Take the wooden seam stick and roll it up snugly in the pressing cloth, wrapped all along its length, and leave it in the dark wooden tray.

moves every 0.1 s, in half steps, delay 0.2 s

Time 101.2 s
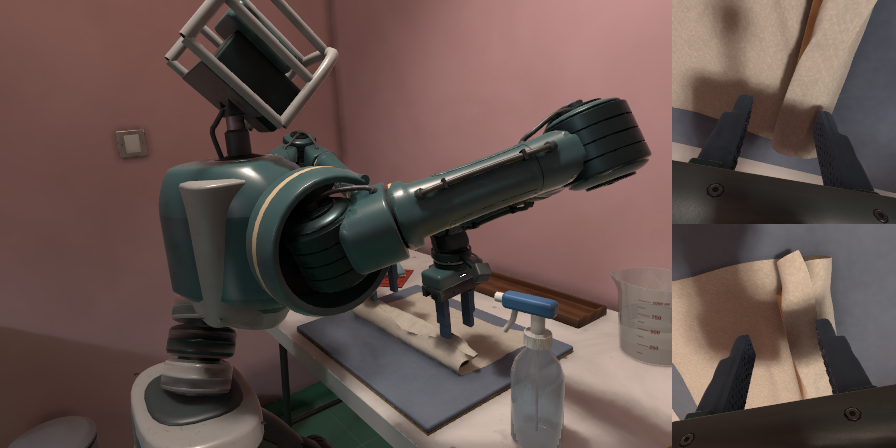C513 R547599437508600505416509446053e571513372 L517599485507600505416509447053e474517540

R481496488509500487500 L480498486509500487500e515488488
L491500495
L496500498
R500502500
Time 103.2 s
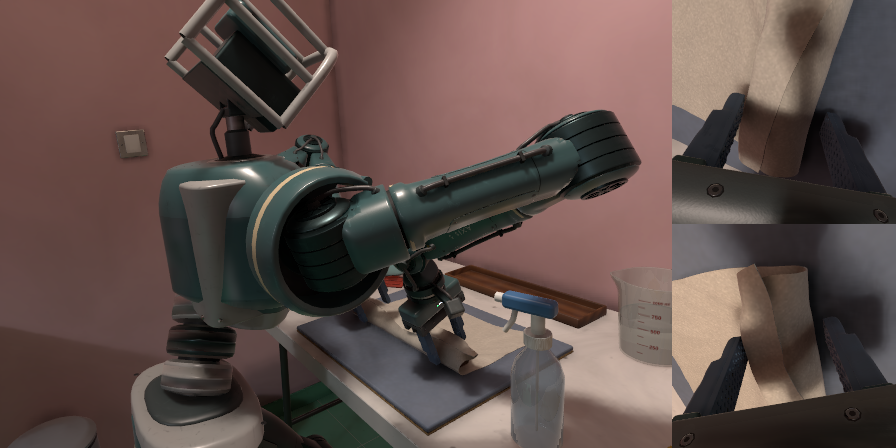C513 R543609435529594518421534449061e572519378 L513609482529594518421534449061e482522536

hold
R500502500500500500471 L500500500500500500471
hold
hold
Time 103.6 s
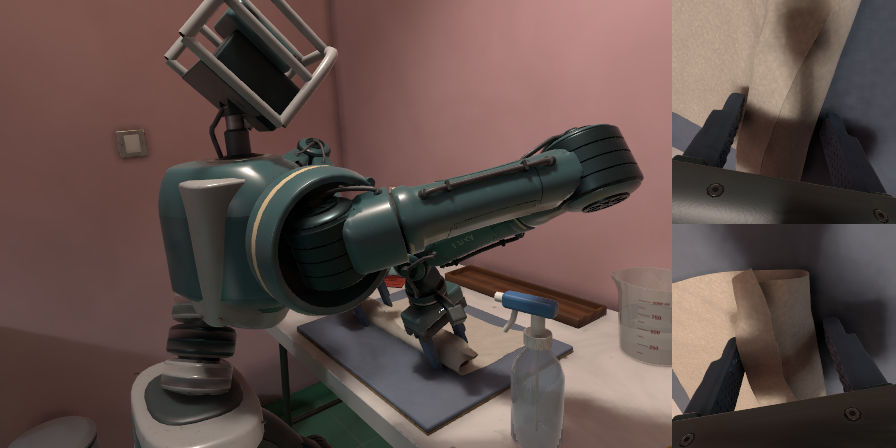C513 R544610435528594518421534449061e573521377 L513610482529594518421534449061e482522536

L500500500
hold
R500500500
hold
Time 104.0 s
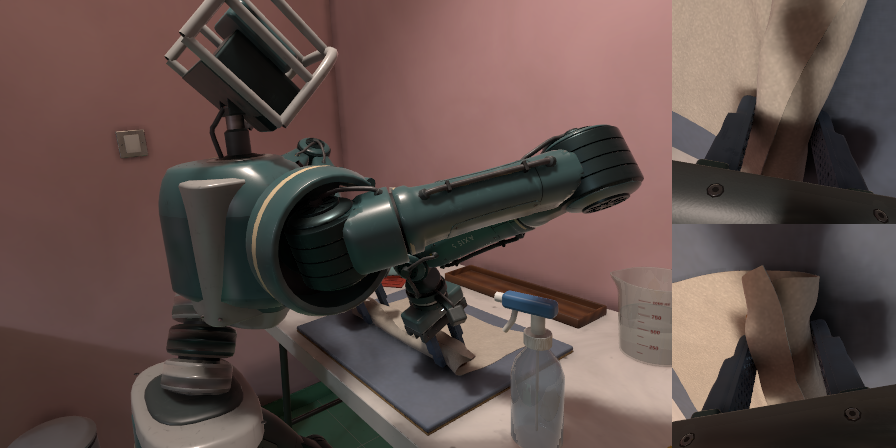C513 R544610435529594518421534450042e573521378 L513610482529594518421534449043e482522536

R500500500495498506500 L502502501496500507500
R502500501488498514500 L503502504490500515500
R504500502485498521500 L503502504486498522500
R504498502483498525500 L503500504485498526500e486488506
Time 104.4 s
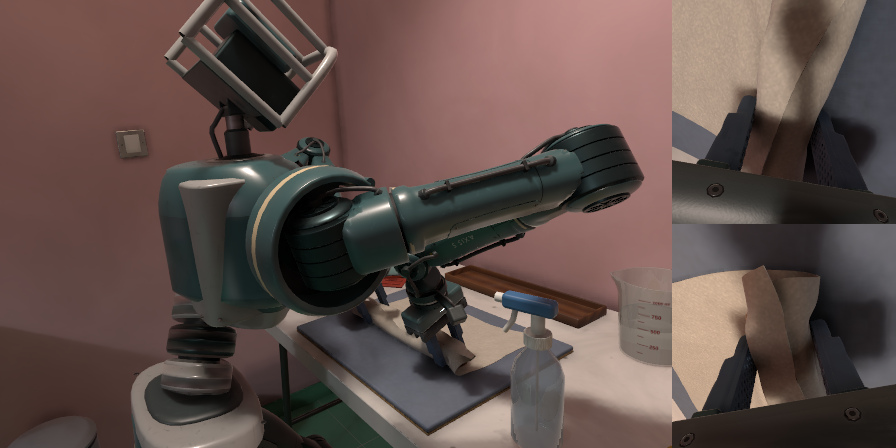C513 R544610435527595518420532449042e573520377 L513610482527595518420532449043e482522536

R504498502481500528500 L504500505483500529500
R504498502481500528500 L504500505481500528500
R505498503481500528500 L504500505481500528500
R504498502481500528500 L504500505484500528500
